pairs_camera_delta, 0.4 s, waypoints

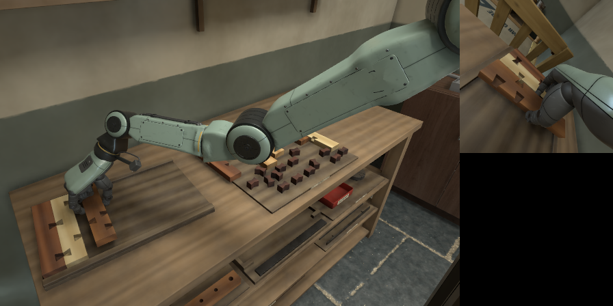R -386 148 828, -11 75 66, -83 30 -48, 28, tips 20 23 149, 19 86 150, 8 54 76, -13 51 67. Base. Camera 649, 0 -83 -56

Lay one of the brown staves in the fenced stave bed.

position x=+0 y=+11 z=+6 rotation rx=+2.3 ry=-0.5 rz=+0.8 grip=-16 thumb thumb_x=+2 thumb_y=+25 thumb_z=-5 index index_x=+3 index_y=-24 index_z=-6 middle middle_x=+0 middle_y=+0 middle_z=+0 ring ring_x=+0 ring_y=-1 ring_z=+1 | base forward=+1 left=+0 turn_left=+0.0
